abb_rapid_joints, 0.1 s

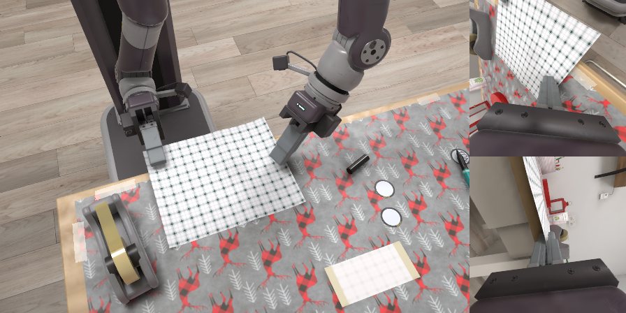R joints -52 80 42 78 54 -102 106, 415 -18 4, 100 1 -1, 1 0 100, 6. L joints 17 48 31 83 69 38 -60, 487 188 28, 21 -54 -81, -29 76 -58, 0. Torso joints 683. Camera 770 -2 573, -48 18 -86, 33 95 1
T_ROB_R: MoveAbsJ [-52.3,79.6,42.1,78.4,53.7,-102.0,106.0], vmax, fine, tool0;
T_ROB_R: g_MoveTo 6.1;
T_ROB_L: MoveAbsJ [17.4,48.0,31.3,82.6,69.2,38.3,-60.2], vmax, fine, tool0;
T_ROB_L: g_MoveTo 0.0;
Set_torso [682.7];

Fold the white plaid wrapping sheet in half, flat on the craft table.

T_ROB_R: MoveAbsJ [-52.4,78.9,42.1,79.3,53.9,-102.2,103.5], vmax, fine, tool0;
T_ROB_R: g_MoveTo 3.1;
T_ROB_L: MoveAbsJ [17.6,50.6,31.5,80.3,69.5,38.3,-61.2], vmax, fine, tool0;
